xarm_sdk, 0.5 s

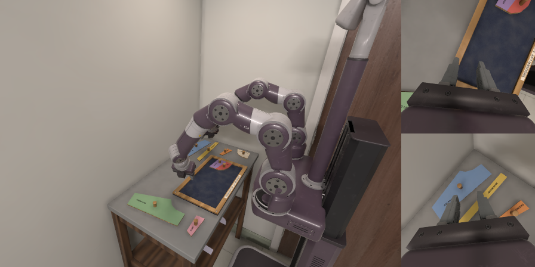R 558 -222 122, 51 -41 -76, -64 -77 -2, 40. L 455 132 87, 13 -49 -86, -97 -25 0, 40. Base. Camera 24 760 691, 45 -78 -44, -86 -51 3
right.set_servo_cartesian([558.3, -221.5, 122.0, -178.7, -40.6, -40.6])
right.set_gripper_position(361)
left.set_servo_cartesian([455.0, 131.9, 86.8, -180.0, -30.2, -75.2])
left.set_gripper_position(364)
base.move(0.0, 0.0, 0.0)

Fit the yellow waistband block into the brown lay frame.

right.set_servo_cartesian([549.0, -237.1, 108.8, -179.1, -35.1, -76.1])
left.set_servo_cartesian([498.3, 266.4, 85.5, -179.8, -29.1, -55.8])
base.move(-0.1, 0.2, 0.0)
